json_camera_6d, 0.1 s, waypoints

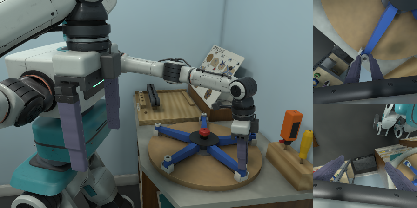R -105 66 427, 0 92 39, 22 -38 90, 128. L 286 196 775, 12 94 33, 46 -35 82, 24. Base. Camera 1350, 0 -92 -39
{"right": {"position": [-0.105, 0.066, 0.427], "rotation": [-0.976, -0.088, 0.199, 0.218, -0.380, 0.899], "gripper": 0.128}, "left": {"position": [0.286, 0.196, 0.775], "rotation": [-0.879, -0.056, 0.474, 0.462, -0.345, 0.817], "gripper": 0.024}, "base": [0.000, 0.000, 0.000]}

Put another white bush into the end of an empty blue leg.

{"right": {"position": [-0.105, 0.066, 0.427], "rotation": [-0.976, -0.089, 0.199, 0.218, -0.380, 0.899], "gripper": 0.128}, "left": {"position": [0.286, 0.200, 0.777], "rotation": [-0.880, -0.048, 0.472, 0.459, -0.341, 0.821], "gripper": 0.000}, "base": [0.001, 0.000, 0.000]}
